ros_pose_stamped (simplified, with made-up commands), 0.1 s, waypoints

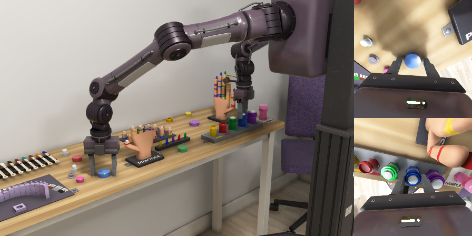R 366 -51 828, 0 0 -100, 29 -96 0, 44. L 388 648 776, 0 0 -100, -66 -75 0, 60. Base. Camera -686 1259 1364, 71 -63 -31, -66 -75 -1
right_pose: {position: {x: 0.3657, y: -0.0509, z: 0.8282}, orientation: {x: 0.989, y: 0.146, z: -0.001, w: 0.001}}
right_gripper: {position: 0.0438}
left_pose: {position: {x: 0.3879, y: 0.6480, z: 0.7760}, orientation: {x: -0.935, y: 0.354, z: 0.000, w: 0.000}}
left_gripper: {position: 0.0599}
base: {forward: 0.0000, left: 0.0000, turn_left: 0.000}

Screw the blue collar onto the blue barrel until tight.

right_pose: {position: {x: 0.3658, y: -0.0508, z: 0.8282}, orientation: {x: 0.989, y: 0.145, z: -0.001, w: 0.001}}
right_gripper: {position: 0.0508}
left_pose: {position: {x: 0.3877, y: 0.6487, z: 0.7762}, orientation: {x: -0.935, y: 0.354, z: 0.003, w: 0.000}}
base: {forward: 0.0005, left: 0.0007, turn_left: 0.000}
